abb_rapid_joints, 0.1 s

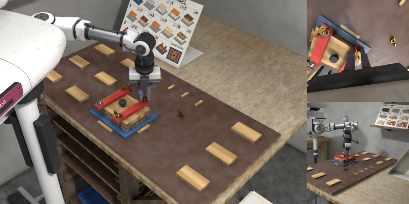R joints -28 98 90 115 -97 -87 -111, 624 -222 976, 0 0 -100, 40 -92 0, 18. Torso joints 687. Base. Camera -378 -644 1837, 72 28 -63, 36 -93 0
MoveAbsJ [-27.7,97.9,90.2,115.1,-97.1,-86.8,-110.5], vmax, fine, tool0;
g_MoveTo 17.9;
Set_torso [687.1];
Set_base [0.0,0.0,0.0];

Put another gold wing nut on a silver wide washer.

MoveAbsJ [-27.7,97.8,90.3,115.2,-96.9,-86.7,-110.6], vmax, fine, tool0;
g_MoveTo 36.9;
